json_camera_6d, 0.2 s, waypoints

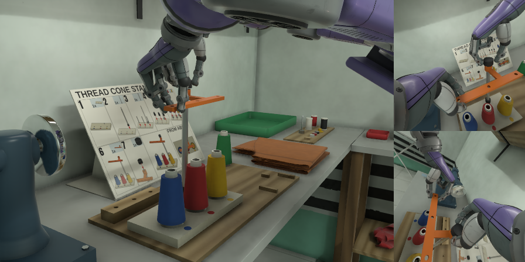R -25 -113 786, -1 98 22, -88 10 -46, 31, tips 15 24 124, 24 70 125, 6 69 125, -10 40 65. L -45 -49 661, 16 88 45, 83 13 -54, 16, tips 15 -30 124, 23 -60 125, 6 -60 125, -10 -43 56. Base. Camera 360, 1 -98 -21
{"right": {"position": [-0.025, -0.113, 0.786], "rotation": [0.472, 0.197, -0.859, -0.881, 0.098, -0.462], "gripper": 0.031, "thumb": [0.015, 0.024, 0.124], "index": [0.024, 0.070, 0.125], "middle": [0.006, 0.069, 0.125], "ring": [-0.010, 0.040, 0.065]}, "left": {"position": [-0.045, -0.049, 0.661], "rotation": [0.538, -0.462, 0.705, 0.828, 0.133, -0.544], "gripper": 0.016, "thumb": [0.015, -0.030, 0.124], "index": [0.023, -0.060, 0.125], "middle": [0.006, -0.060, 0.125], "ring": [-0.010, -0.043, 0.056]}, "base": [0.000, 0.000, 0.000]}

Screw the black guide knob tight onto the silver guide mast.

{"right": {"position": [-0.026, -0.113, 0.786], "rotation": [0.816, 0.136, -0.562, -0.578, 0.175, -0.797], "gripper": 0.031, "thumb": [0.015, 0.024, 0.124], "index": [0.024, 0.070, 0.125], "middle": [0.006, 0.070, 0.125], "ring": [-0.010, 0.040, 0.065]}, "left": {"position": [-0.045, -0.049, 0.661], "rotation": [0.538, -0.462, 0.705, 0.828, 0.133, -0.545], "gripper": 0.001, "thumb": [0.016, -0.041, 0.121], "index": [0.022, -0.054, 0.123], "middle": [0.006, -0.055, 0.123], "ring": [-0.010, -0.043, 0.056]}, "base": [0.000, 0.000, 0.000]}
